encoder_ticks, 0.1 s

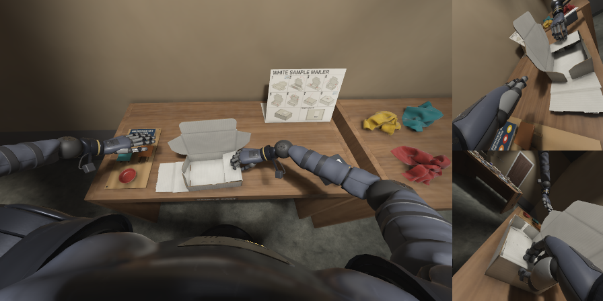R joints 47 34 -80 85 113 -41 -77, 439 -9 77, -3 32 -95, -9 94 32, 20, tips 19 33 123, 21 67 125, 4 70 124, -12 66 121, -28 67 109. L joints -15 91 -27 93 163 -28 -101, 407 456 136, 13 -12 -99, -73 67 -17, 29, tips 55 -104 74, 27 -144 97, 4 -153 102, -18 -145 98, -40 -123 85. Torso joints 823. Base. Head 8 57. Camera 117 9 720, 54 8 -84, 14 -99 0
2582,2431,1140,3010,3329,1577,1175,20,19,33,123,21,67,125,4,70,124,-12,66,121,-28,67,109,1880,3088,1739,3112,3903,1726,898,29,55,-104,74,27,-144,97,4,-153,102,-18,-145,98,-40,-123,85,823,0,0,2048,2140,2700

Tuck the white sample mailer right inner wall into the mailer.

2586,2401,1145,2960,3345,1527,1133,20,16,33,123,21,63,124,4,71,125,-12,66,121,-28,67,109,1881,3082,1745,3107,3885,1722,913,30,55,-104,74,27,-144,97,4,-153,102,-18,-144,98,-40,-123,85,822,0,0,2048,2140,2700
